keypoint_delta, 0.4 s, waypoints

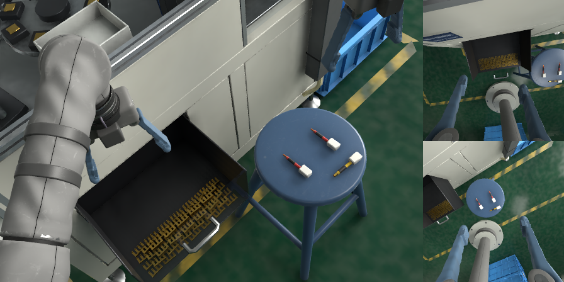R 205 601 544, 0 100 0, 92 0 40, 124. L -230 646 367, 0 100 0, 92 0 40, 124. Camera 1044, -10 85 52, 99 12 0

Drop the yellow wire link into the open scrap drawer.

R502510498510500498488500503
